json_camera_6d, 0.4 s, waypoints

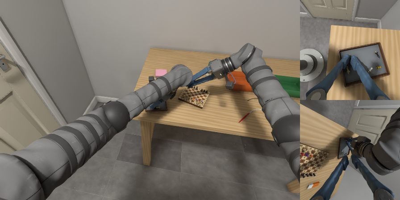R 182 -78 726, -78 37 50, -60 -22 -77, 10. L 16 24 828, -45 51 73, 30 -68 67, 5. Camera 629, 0 -70 -71
{"right": {"position": [0.182, -0.078, 0.726], "rotation": [0.174, 0.904, -0.391, -0.598, -0.218, -0.771], "gripper": 0.010}, "left": {"position": [0.016, 0.024, 0.828], "rotation": [-0.840, -0.520, -0.155, 0.300, -0.684, 0.665], "gripper": 0.005}}

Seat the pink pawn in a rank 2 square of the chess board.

{"right": {"position": [0.182, -0.078, 0.726], "rotation": [0.174, 0.904, -0.391, -0.598, -0.218, -0.771], "gripper": 0.010}, "left": {"position": [0.015, 0.017, 0.820], "rotation": [-0.841, -0.520, -0.150, 0.300, -0.678, 0.671], "gripper": 0.005}}
